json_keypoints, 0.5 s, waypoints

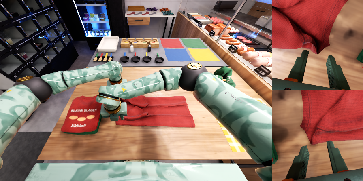R 334 99 876, 0 1 -100, 10 -99 -1, 35. L 494 108 865, -1 -1 -100, -12 99 -1, 35. Base. Head 0 52. Camera 148 0 1351, 62 0 -78, 0 -100 0
{"right": {"points": [334.4, 98.2, 995.8, 331.7, 126.0, 875.9, 337.2, 71.7, 875.7]}, "left": {"points": [495.0, 108.7, 985.3, 490.8, 134.9, 865.1, 497.3, 80.4, 865.5]}, "base": [0.0, 0.0, 0.000], "head": [0.002, 0.901]}

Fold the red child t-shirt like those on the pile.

{"right": {"points": [334.0, -67.2, 1058.0, 318.7, -44.4, 938.0, 350.9, -88.5, 938.0]}, "left": {"points": [496.0, 100.2, 1041.2, 477.8, 120.9, 921.2, 510.9, 77.1, 921.2]}, "head": [0.005, 0.901]}
